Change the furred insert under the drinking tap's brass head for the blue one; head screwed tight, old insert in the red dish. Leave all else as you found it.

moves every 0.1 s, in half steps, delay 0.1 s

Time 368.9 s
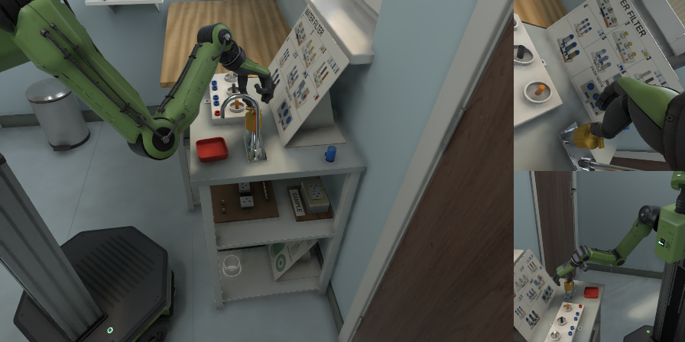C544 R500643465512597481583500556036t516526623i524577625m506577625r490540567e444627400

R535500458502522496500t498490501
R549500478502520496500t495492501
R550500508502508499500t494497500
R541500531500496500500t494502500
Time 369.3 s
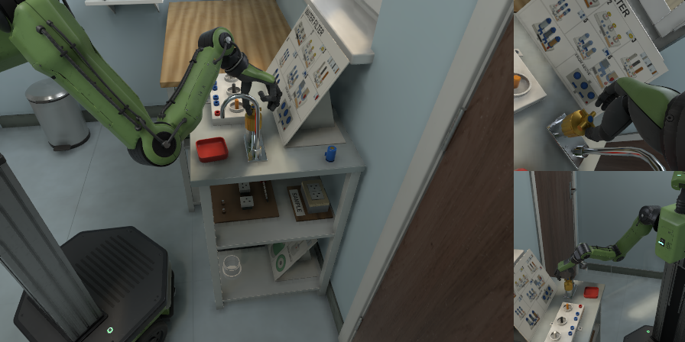C544 R506643456512597481590497543050t520512625i524577625m506577625r490540567e448625393

R517500548498486501500t496506500
R494498555498480504500t499508500
R469500544498478504500t503509500
R452500527498482504500t506507500
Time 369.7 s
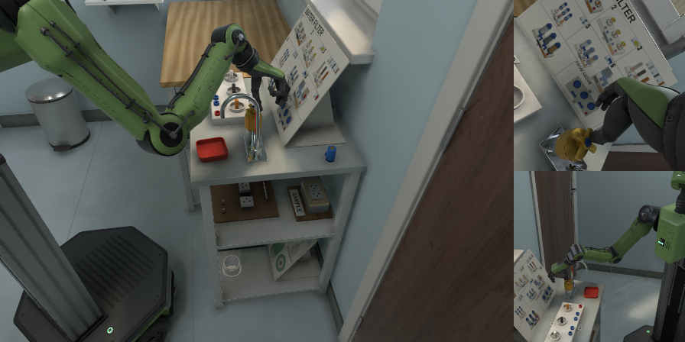C544 R510643466512597481585500552048t508514624i524577625m506577625r490540567e448625404

R448500499498490501500t508504500
R455500475500500500500t508499500
R476500452502512499500t506496500
R500500443503520497500t504492501
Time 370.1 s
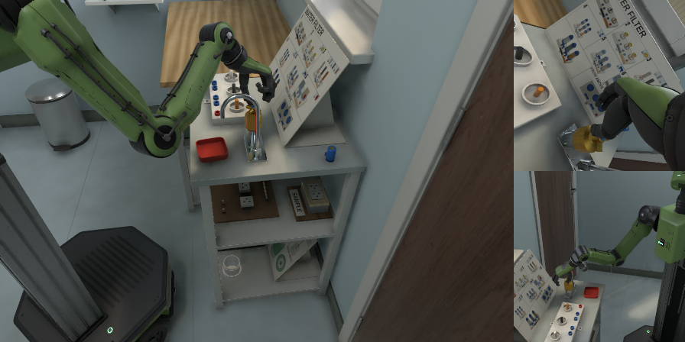C544 R501643466513597481582501557037t515525623i524577625m506577625r490540567e445627402

R524500451502524496500t501490501
R544500466502522496500t497491501
R550500492t494494501
R547500519t493499500
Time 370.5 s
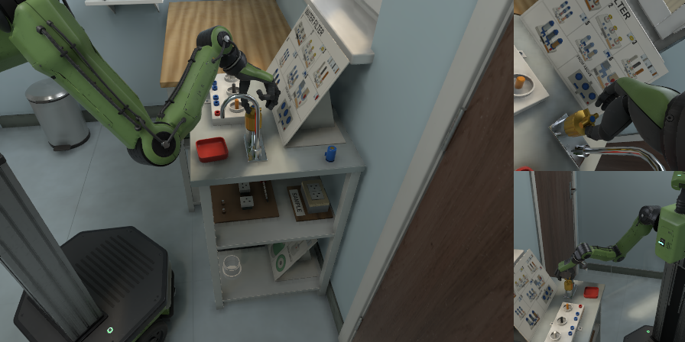C544 R505642456512597481590497544048t521514624i524577625m506577625r490540567e448625393

R529500541498490501500t494504500
R508500553497482503500t497508500
R481498552498478504500t501509500
R459498539500480503500t505508500
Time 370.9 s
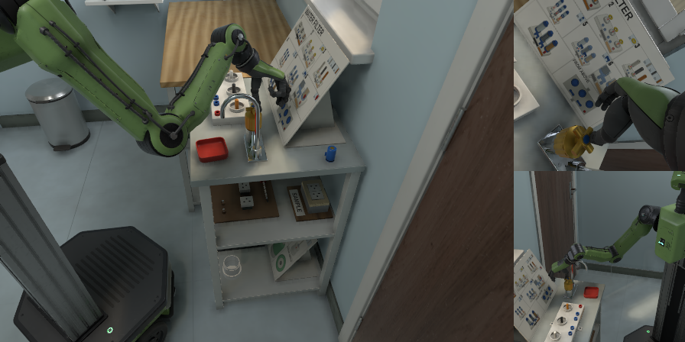C544 R511643463512597481587499548051t509511624i524577625m506577625r490540567e450624401

R449498514500486503500t507506500
R449500485t508501501
R467500463502506499500t506498501
R489500449503516497500t504495501
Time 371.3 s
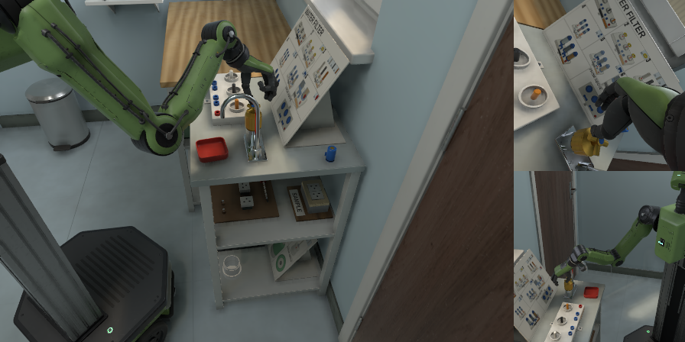C544 R502642467512597481582501557038t514523624i524577625m506577625r490540567e445627403

R509500454500518497500t502491501
R520500465500516497500t499492500
R522500479500512497500t498495500
R518500490502508499500t498497500
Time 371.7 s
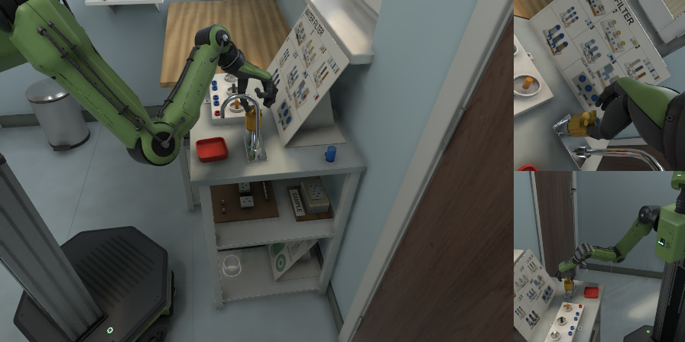C544 R502642458512597481588498548045t518517625i524577625m506577625r490540567e447626394

R510498497t497500500
R504498499500502500500t497502500
hold
Rt499503500
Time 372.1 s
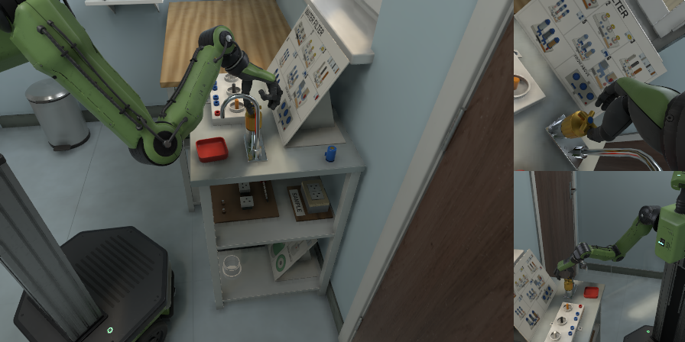C544 R505642457512597481590497544048t516514625i524577625m506577625r490540567e448625394

R499500498t499500500i500502500m500502500
R502500493500502500500t499497500i500504500m500504500
R504500486502506499500t500499500i500502500m500502500
R493502488502502499500t500496500i500504500m500504500
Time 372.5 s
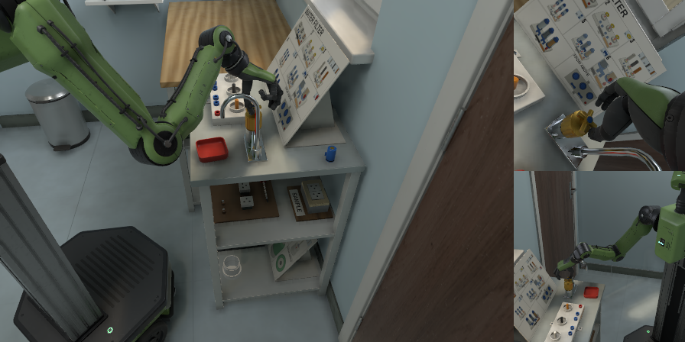C544 R505642456512597481590497543049t514515625i524578625m506579625r490540567e448625393

R477504498500494500500t501497500
R472508507498490501500m500502500
R476512515497488503500
R481516518498488504500
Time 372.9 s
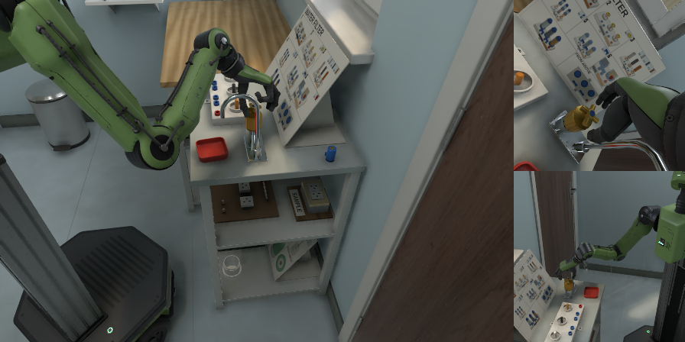C544 R502643455513597481589497545056t515511625i524582625m506582625r490540567e446626391

R487520516498490501500
R493522511498492501500
R498520504
R498514501500498500500
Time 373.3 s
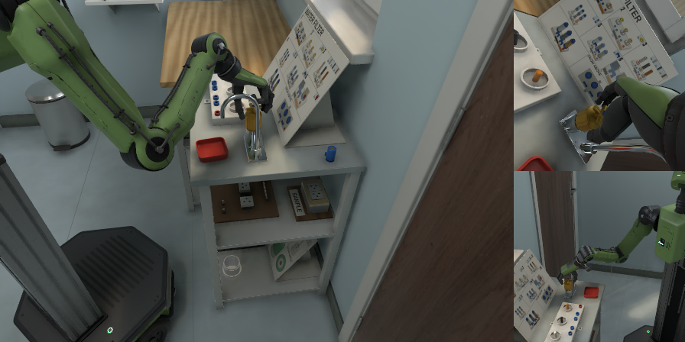C544 R499647458512597481585500552056t515511625i524582625m506582625r490540567e443628392

hold
hold
Rt500502500i500498500m500498500
Rt500506500i500495500m500495500
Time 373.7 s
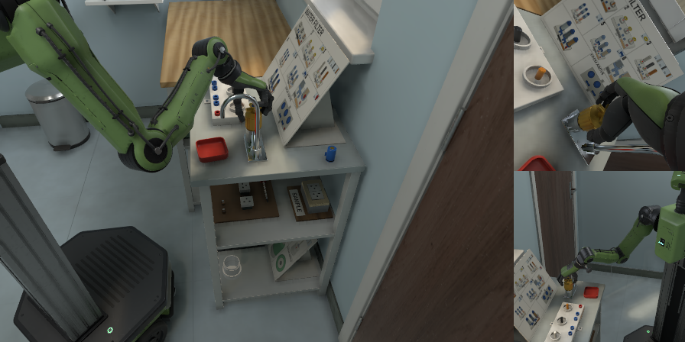C544 R499649458512597481585500553056t515511625i524582625m506582625r490540567e442628392

Rt500505500
Rt500504500i500495500m500495500
Rt500504500i500495500m500495500
Rt500504500i500495500m500495500
R500500500t500506499i500497499m500498499r500500499
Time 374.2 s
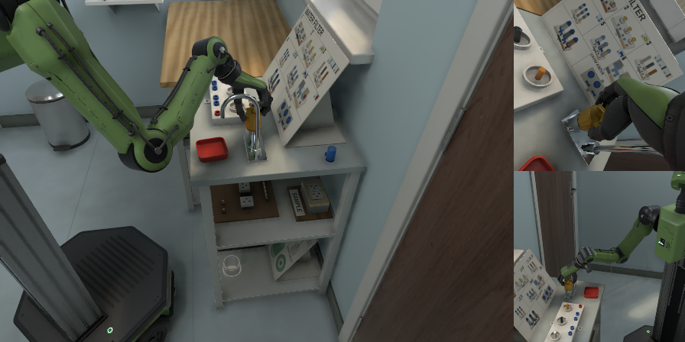C544 R499649458512597481585500553044t515517625i524576626m506576625r490540567e442628392

Rt501516497i499493499m500494498r500500497
Rt502525494i499489498m499489497
Rt502525494i499488498m499488497r500500497
Rt502526493i499486497m500486496r500500497
Rr500500497
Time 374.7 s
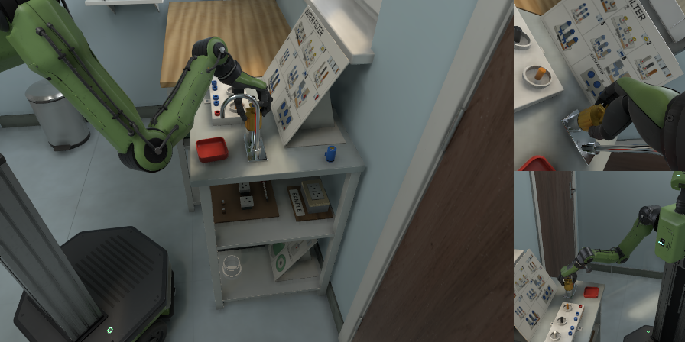C544 R499649458512597481585500553041t516519624i524575625m506575625r490540563e442628392

Rt501526493i498486497r500500497
Rr500501497
R500492500
R500482500r500501498
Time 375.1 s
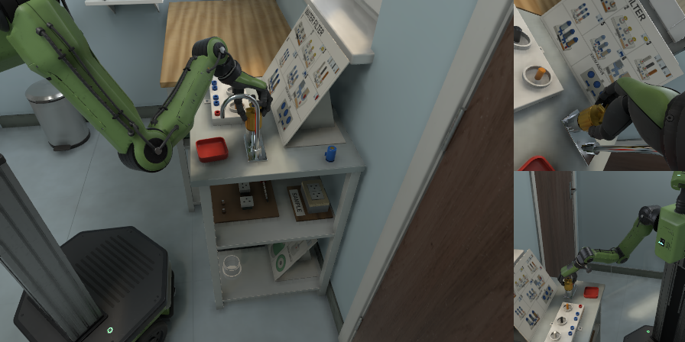C544 R499649458512597481585500553041t516519624i524575625m507575625r490540559e442628392

R498466501499502498500
R500452503497502500500r500501498
R507450520497498500500
R513460544500492500500
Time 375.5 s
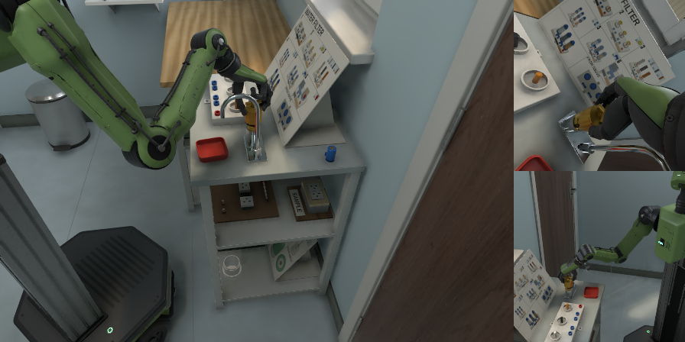C544 R499642458513597480585500552041t515519624i524575625m507575625r490542557e445627394

R517490561501486502500
R518522566501480502500
R515550558500478500500
R510568546500478497500
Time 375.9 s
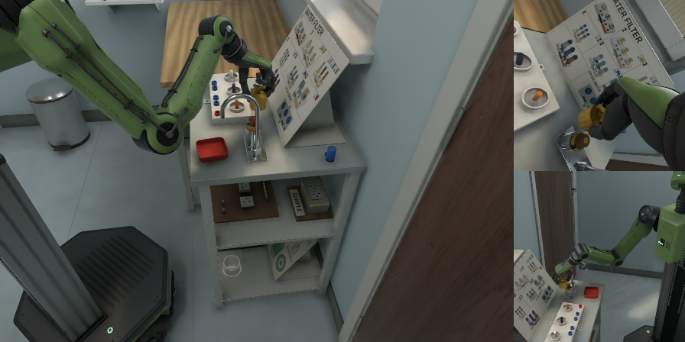C544 R502640470513597481580501560041t515519624i524575625m507575625r490542556e446626406

R506576532500482497500
R501578520502488499500
R499568511503492500500
R498554504
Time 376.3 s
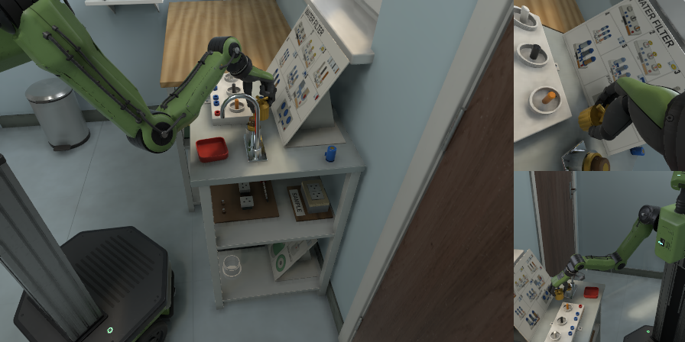C544 R504655477516597483571500570041t515519624i524575625m507575625r490542556e441629409

R498532501
hold
hold
hold
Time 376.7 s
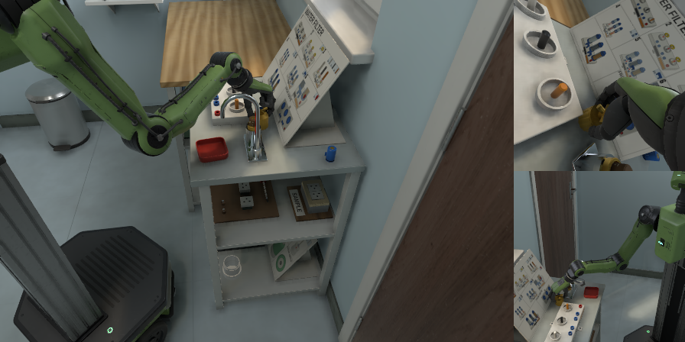C544 R504663478516597485570500572041t515519624i524575625m507575625r490542556e439630408

R500502500t502524495i499487498m499488497r500501500
Rt501511498i499494499m500494499
Rt500499500i500501500m501500500r500499500
Rt500498500i500502500m500502500r500499500
Rt500498500i500503500m500503500
Rt500497500i500504500m500504500
Rt500493500i500507500m500507500r500499503
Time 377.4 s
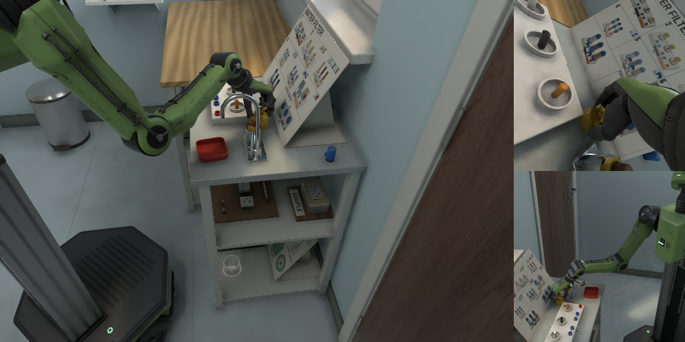C544 R504663478516597485570500572046t515516624i524577625m507577625r490542556e439630408

Rt500494500i500505500m500505500r500499505
Rt500497500r500499507
Rr500499506
hold
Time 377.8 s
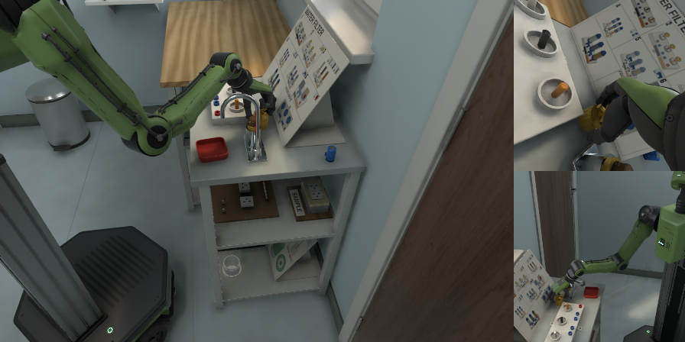C544 R504664478516597485570500572058t515510624i524583625m507583625r490541561e439630408

Rr500500502
hold
Rr500500501
hold
R500498500
R500488500
R500470500
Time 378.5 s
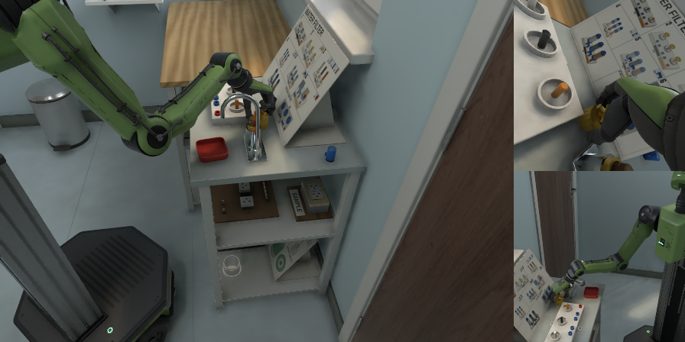C544 R504663478516597485570500572058t515510624i524583625m507583625r490540566e439630408

R500452500499502498500
R500438500t500502500i500498500m500498500
R499438496504512502500t500510500i500490500m500490500
R497446487509524505500t500505500i500498500m500498500
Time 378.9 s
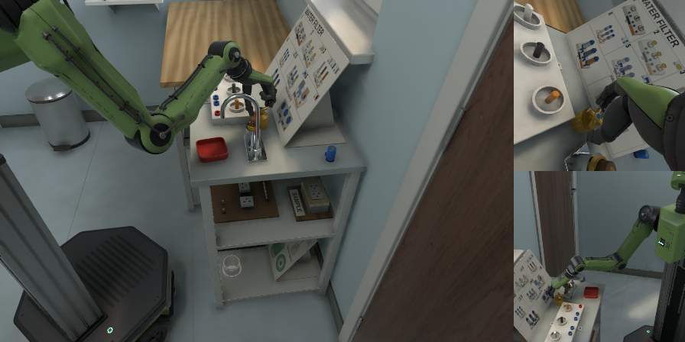C544 R504654478517597484571499571057t515510624i524583625m507583625r490540566e441629409

R495454475514532507500t499500500i500499500m500499500
R492460465514534507500t500504500i500495500m500495500
R487470446513534503500t500504500i500495500m500495500
R481482427513534500500i500495500m500495500
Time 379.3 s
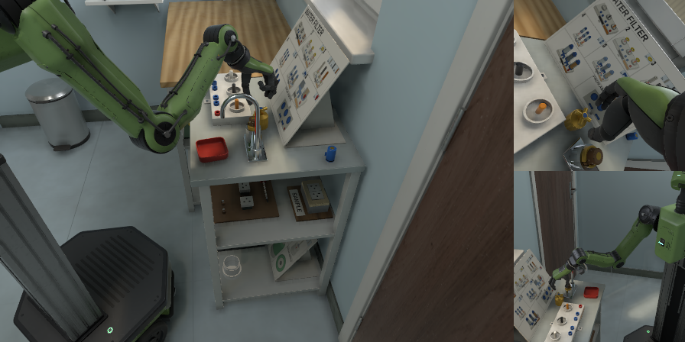C544 R503644473510599490584497554047t515516625i524577626m507577625r490540566e444627406

R483508426513534500500t500506499i499496499m499497499
R487534441517530502500t500501500i500499500m500499500
R493548467514518501500t500505499i500497499m500497499
R497546487508506501500t500499500i500501500m500501500
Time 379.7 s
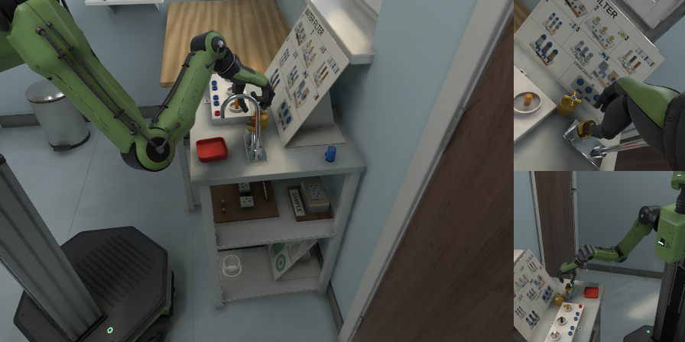C544 R499645459508600499595492532035t515522624i524571625m506572625r490540566e443627390

R500530497m500501500
R501512502
hold
R498500501500500500500t500501500m500499500
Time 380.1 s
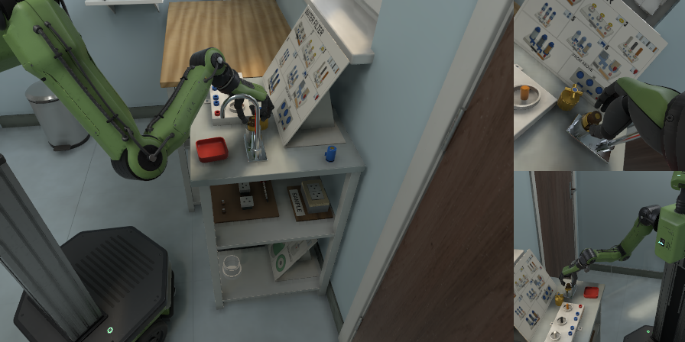C544 R499652458508600502595492529036t515521624i524572625m506572625r490540566e441628385

Rt500504500i500496500m500496500
hold
Rt500504500i500496500m500496500
Rt500503500i500496500m500496500
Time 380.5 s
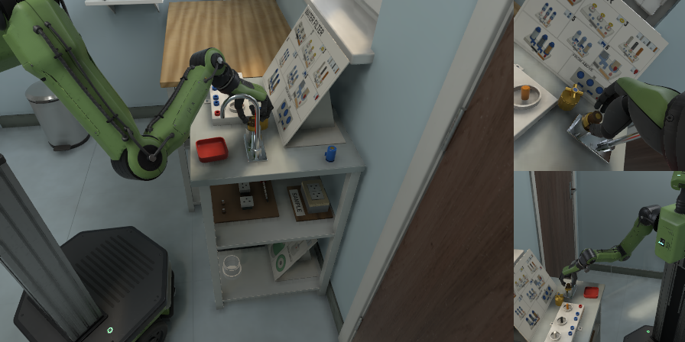C544 R499652458508600502595492529030t515524624i524569625m506569625r490540566e441628385

Rt500503500m500496500
Rt500503500i500496500m500496500
Rt500503500i500496500m500496500
Rt500504500i500496500m500496500
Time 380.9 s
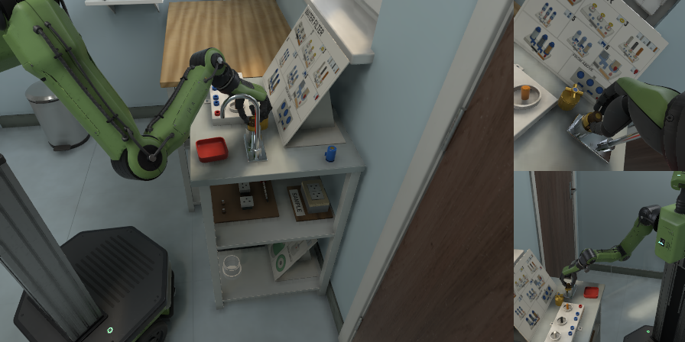C544 R499652458508600502595492529022t515528624i524565625m506564625r490540566e441628385

Rt500501500i500499500m500499500
R500500500t501512497i499495499m500495498r500500498
Rt502522492i498490496m499490495r500500497
Rt503527489i498487495m499488494r500500497
Rr500500497
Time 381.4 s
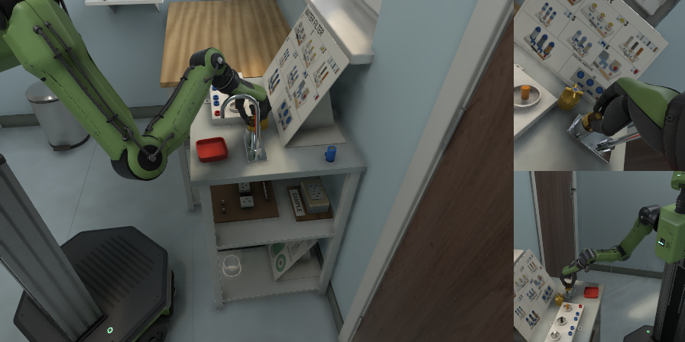C544 R499652458508600502595492529017t515530624i524563625m506562625r490540564e441628385

Rt503527490i498486495m500488495r500500497
Rr500500497
Rr500501497
hold
